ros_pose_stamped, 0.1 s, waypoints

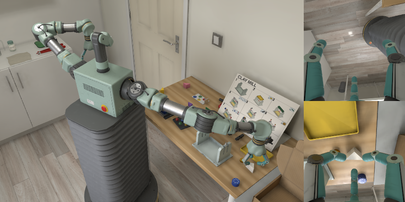R 207 -800 56, 0 1 -100, -85 -53 0, 43, tips 0 -30 133, 26 15 132, -26 15 132. L 277 357 304, 0 0 -100, 0 -100 0, 142, tips 0 82 147, 71 -41 147, -71 -41 147. Base. Camera -838 -939 1187, 64 47 -60, 57 -82 -4
right_pose: {position: {x: 0.2074, y: -0.8003, z: 0.0563}, orientation: {x: -0.874, y: 0.487, z: 0.004, w: 0.002}}
right_gripper: {position: 0.0432}
right_thumb: {thumb_x: 0.0000, thumb_y: -0.0297, thumb_z: 0.1327}
right_index: {index_x: 0.0257, index_y: 0.0146, index_z: 0.1324}
right_middle: {middle_x: -0.0257, middle_y: 0.0147, middle_z: 0.1324}
left_pose: {position: {x: 0.2774, y: 0.3565, z: 0.3041}, orientation: {x: 1.000, y: 0.000, z: -0.001, w: 0.000}}
left_gripper: {position: 0.1421}
left_thumb: {thumb_x: 0.0000, thumb_y: 0.0820, thumb_z: 0.1466}
left_index: {index_x: 0.0711, index_y: -0.0410, index_z: 0.1465}
left_middle: {middle_x: -0.0711, middle_y: -0.0410, middle_z: 0.1465}
base: {forward: 0.0000, left: 0.0000, turn_left: 0.000}

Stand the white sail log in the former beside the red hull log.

right_pose: {position: {x: 0.2074, y: -0.8024, z: 0.0464}, orientation: {x: -0.874, y: 0.487, z: 0.001, w: 0.000}}
right_gripper: {position: 0.0433}
right_thumb: {thumb_x: 0.0000, thumb_y: -0.0297, thumb_z: 0.1328}
right_index: {index_x: 0.0259, index_y: 0.0148, index_z: 0.1325}
right_middle: {middle_x: -0.0260, middle_y: 0.0147, middle_z: 0.1325}
left_pose: {position: {x: 0.2772, y: 0.3568, z: 0.3042}, orientation: {x: 1.000, y: 0.000, z: 0.000, w: 0.001}}
base: {forward: 0.0002, left: 0.0005, turn_left: 0.000}
